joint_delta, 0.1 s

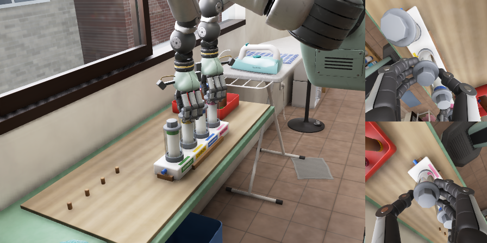R joints 104 30 -113 109 -71 6 21, 489 -135 985, -1 1 -100, -83 55 1, 47, tips 0 -32 144, 23 25 146, 0 33 147, -23 22 145. L joints 116 9 -128 105 -52 16 -31, 490 44 986, 1 0 -100, 84 -55 0, 48, tips 0 32 144, 23 -24 146, 0 -33 147, -23 -24 146. Torso joints 807. Base. Camera -44 979 1424, 47 -79 -39, -87 -49 -6

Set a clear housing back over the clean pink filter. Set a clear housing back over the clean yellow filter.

R499503500503498493760486t500534486i500481494m500471492r500484495 L502499497503506501244485t500464485i500517495m500527492r500518494 B500500500
